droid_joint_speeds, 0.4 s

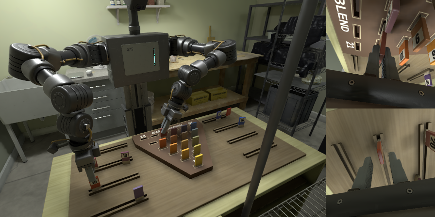R joints 102 38 -121 80 -68 13 44, 585 -377 100, 0 0 -100, -100 4 0, 30. L joints 92 13 -107 105 -45 -1 88, 463 -39 96, -2 -47 -88, 100 -4 0, 7. Torso joints 851. Base. Camera 1085 -324 571, -80 37 -46, 44 90 -4

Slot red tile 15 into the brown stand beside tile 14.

[-0.05, -0.01, 0.00, -0.02, 0.04, -0.02, -0.02, 0.73, -0.02, 0.00, -0.01, -0.01, 0.01, -0.02, -0.02, 0.96, 0.000, 0.000, 0.000, 0.000]
